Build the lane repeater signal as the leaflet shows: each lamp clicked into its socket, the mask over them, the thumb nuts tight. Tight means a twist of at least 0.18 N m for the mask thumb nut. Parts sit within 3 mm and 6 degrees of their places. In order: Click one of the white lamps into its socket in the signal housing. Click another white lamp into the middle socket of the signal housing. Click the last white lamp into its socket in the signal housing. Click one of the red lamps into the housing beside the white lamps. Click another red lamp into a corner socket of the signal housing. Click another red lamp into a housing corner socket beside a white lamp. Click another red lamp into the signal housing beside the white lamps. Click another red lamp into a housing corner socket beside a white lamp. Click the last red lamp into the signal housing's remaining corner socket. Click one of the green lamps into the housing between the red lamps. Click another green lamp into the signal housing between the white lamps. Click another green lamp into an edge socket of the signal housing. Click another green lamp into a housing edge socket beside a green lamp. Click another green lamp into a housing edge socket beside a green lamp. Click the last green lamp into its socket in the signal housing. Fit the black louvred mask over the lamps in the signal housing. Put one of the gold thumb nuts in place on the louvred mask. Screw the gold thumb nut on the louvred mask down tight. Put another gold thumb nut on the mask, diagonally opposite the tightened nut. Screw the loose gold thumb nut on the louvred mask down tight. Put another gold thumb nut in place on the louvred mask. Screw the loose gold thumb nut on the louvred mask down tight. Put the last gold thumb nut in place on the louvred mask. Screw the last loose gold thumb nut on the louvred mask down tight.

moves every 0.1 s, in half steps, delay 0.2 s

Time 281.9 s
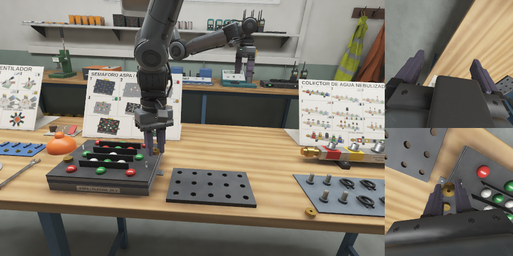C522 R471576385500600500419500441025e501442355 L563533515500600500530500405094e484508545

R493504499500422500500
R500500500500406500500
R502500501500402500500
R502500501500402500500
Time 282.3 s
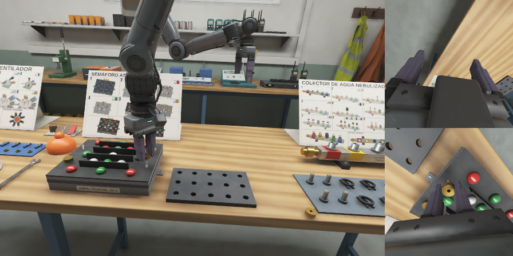C522 R468577384500600500449500414025e499444355 L563533515500600500530500405094e484508545

R501500498500402500500
R501500498500402500500
R500500500500402500500
R500498500500402500500
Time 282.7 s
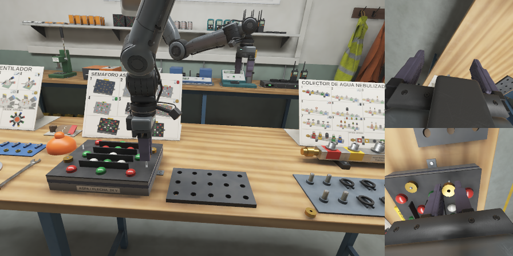C522 R468578384500600500522500402025e500444355 L563533515500600500530500405094e484508545

R500498500500410500500
R500500500500444500500
hold
hold
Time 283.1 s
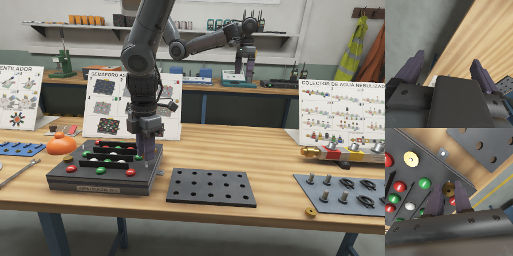C522 R468577384500600500579500438025e500444355 L563533515500600500530500405094e484508545

R500500500500500500500
hold
R500500500500498500500
R500504500500488500500
R498506499500476500500
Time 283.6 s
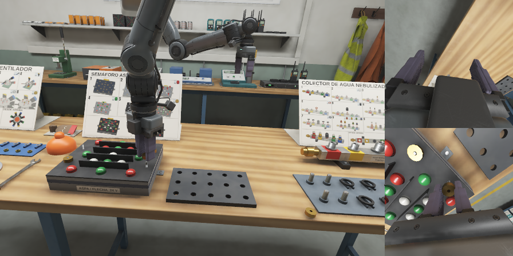C522 R468578384500600500581500441025e500444355 L563533515500600500530500405094e484508545

R498508499500472500500
R500510500500474500500
R500512500501484498500
R500514500
